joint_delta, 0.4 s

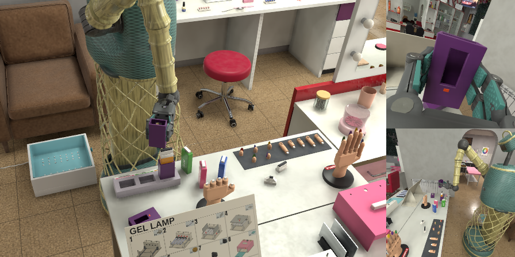R joints 131 -5 15 129 49 94 172, 711 -230 293, 80 -59 0, -59 -80 1, 59. Torso joints 765. Camera 1764 -726 1258, -66 40 -63, 49 87 5

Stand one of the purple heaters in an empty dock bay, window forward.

R434616430557191579507490 T499
